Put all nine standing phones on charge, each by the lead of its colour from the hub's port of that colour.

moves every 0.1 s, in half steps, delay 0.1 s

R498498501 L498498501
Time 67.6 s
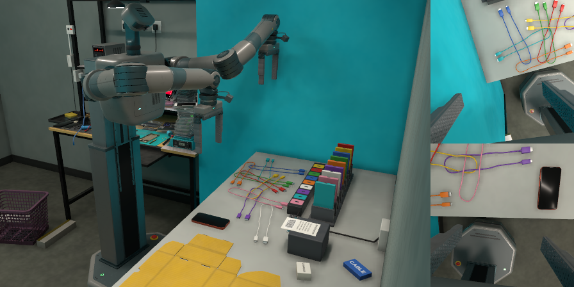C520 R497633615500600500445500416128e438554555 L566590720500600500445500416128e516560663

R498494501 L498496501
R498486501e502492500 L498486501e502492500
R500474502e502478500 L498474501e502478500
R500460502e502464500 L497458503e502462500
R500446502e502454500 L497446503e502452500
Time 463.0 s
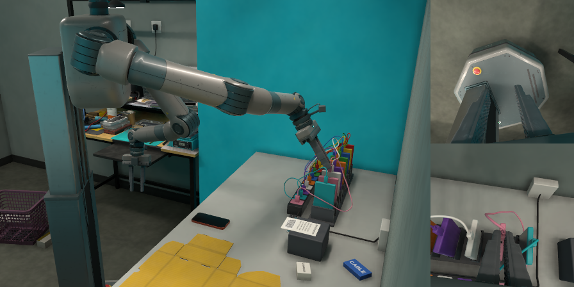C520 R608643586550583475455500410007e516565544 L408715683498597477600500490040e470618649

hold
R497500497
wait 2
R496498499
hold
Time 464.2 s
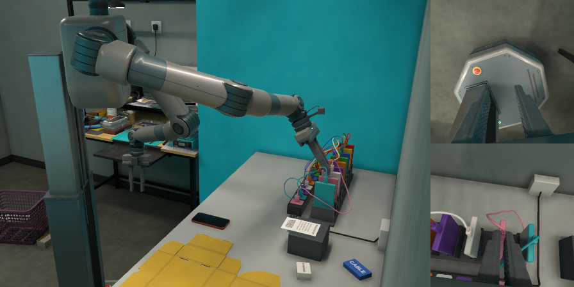C520 R607645587550583475455500411007e515566544 L408715683497597477600500490040e470618649

R503506497
R505504497
R505504495
R503502497
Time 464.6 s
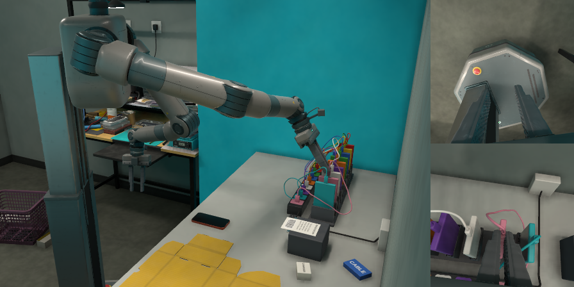C520 R607647587550583475455500410007e515567545 L408715683497597477600500490040e470618649

R500504498
R498504500
R497506497
hold
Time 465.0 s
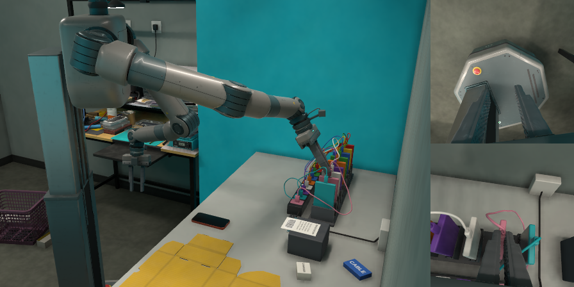C520 R608647586550583475455500410007e515568546 L408715683498597477600500490040e470618649

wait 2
R499504498
R499508498
R498514500
R496518499
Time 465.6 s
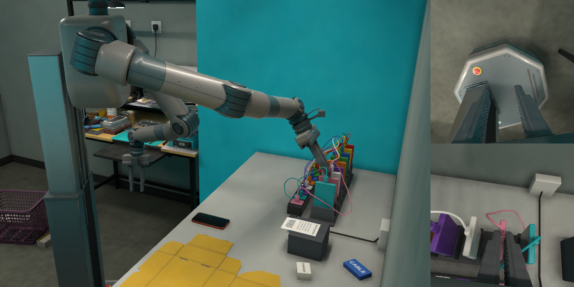C520 R608647586550583475455500410007e515568546 L408715683498597477600500490040e470618649

R494522499
R494524499
hold
R494518499
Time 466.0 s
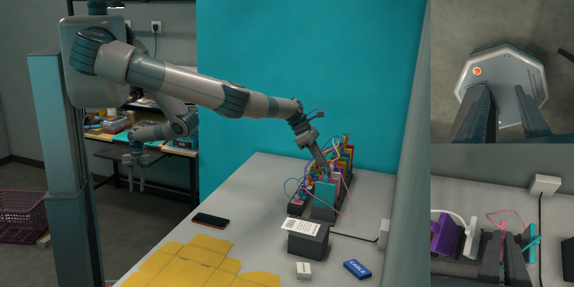C520 R608648587551582475455500410007e514569547 L408715683498597477600500490040e470618649

R494516499
R494516499
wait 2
R494508499
R494502499
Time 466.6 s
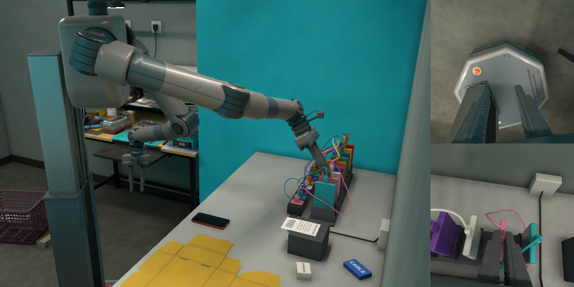C520 R608648587551582474455500411007e514569547 L408715683498597477600500490040e470618649

R494500499
hold
hold
hold
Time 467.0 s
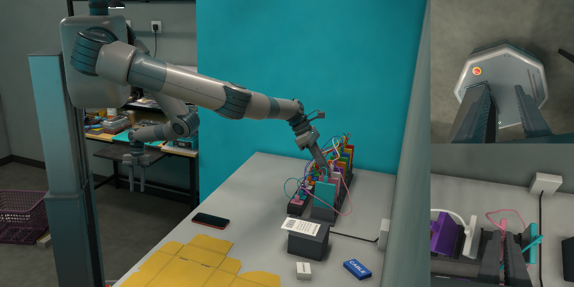C520 R608648587550583475455500410007e515569546 L408715683497597477600500490040e470618649

R494500499501500502529
hold
hold
R498498500500500500500
R491486502
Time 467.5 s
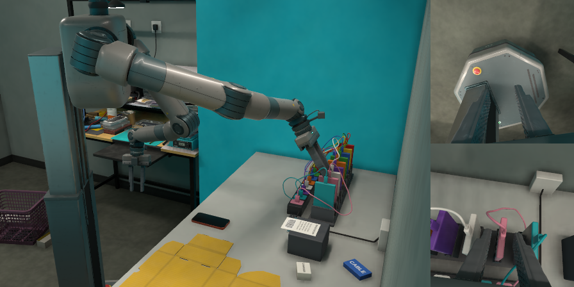C520 R607649587550583475455500410036e515569546 L408715683497597477600500490040e470618649

R480468507
R464442514
R447418524
R430402535e514454468
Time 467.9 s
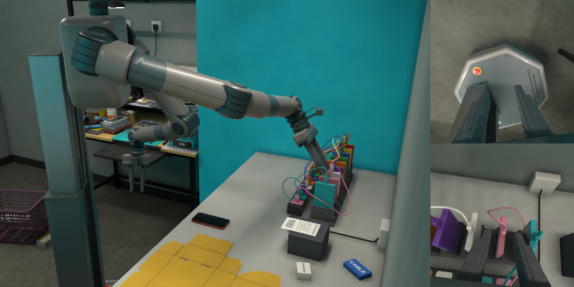C520 R605645588550583475456500410036e515567543 L408715683497597477600500490040e470618649

R415396547
R400402558500502502500
R389414570501502504500
R387428584e506476534
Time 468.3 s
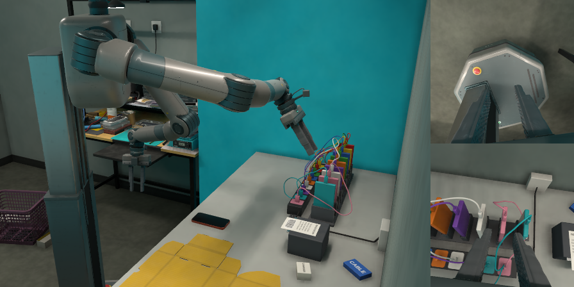C520 R592628595550583476456501410036e517560538 L408715683497597477600500490040e470618649

R394444600501500504500e505482565
R410462618e500488595
R429478635e492494619
R448492640e484498636
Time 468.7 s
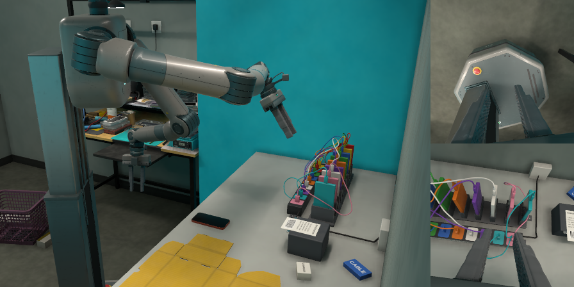C520 R575618611549584476455501411036e518557546 L408715683497597477600500490040e470618649

R461500637498500500500e475500640
R472504617e471502621
R480504592e472502598
R488502559e480502567
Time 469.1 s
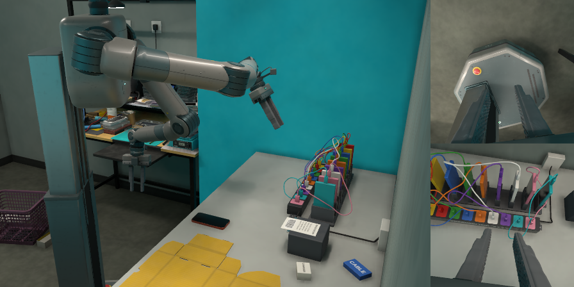C520 R567618634548584475455499411036e515556568 L408715683497597477600500490040e470618649

R493500529e488500534
hold
hold
hold
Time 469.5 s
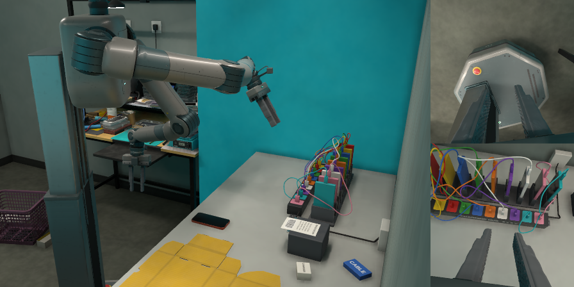C520 R566618642548584475455499411036e512556576 L408715683498597477600500490040e470618649

hold
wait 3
R497498495
hold
R497498495
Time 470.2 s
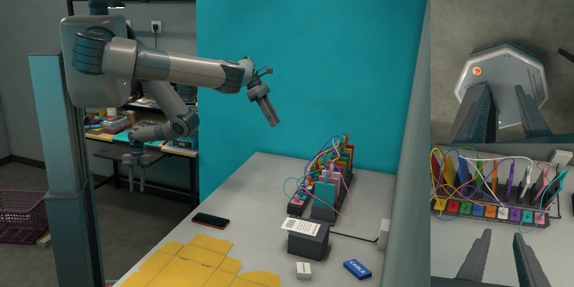C520 R566619642548584475455500411036e512556576 L408715683497597477600500490040e470618649

hold
hold
hold
hold
